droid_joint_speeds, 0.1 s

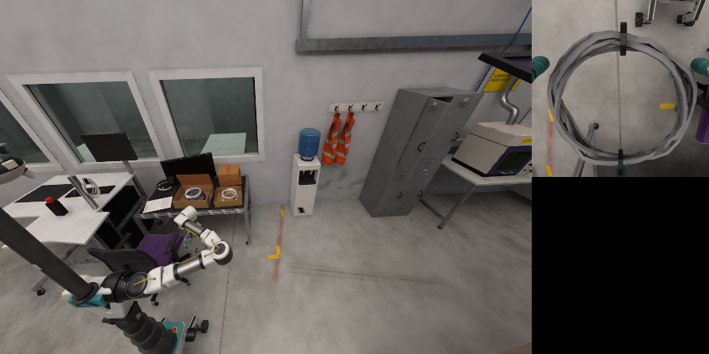R joints 115 75 -103 134 101 -93 -1, 418 -319 1067, 0 0 -100, 50 87 0, 175, tips 0 -96 198, 81 49 199, -85 50 197. Torso joints 401. Base. Camera -391 -804 2180, 82 -1 -57, -3 -100 -2

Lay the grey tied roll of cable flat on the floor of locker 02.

[0.00, 0.01, 0.00, 0.01, 0.00, 0.00, 0.00, 0.06, 0.000, 0.000, 0.000, 0.000, 0.000, 0.000, 0.000, 0.000, 0.000, 0.000, 0.023, -0.263, -0.04]
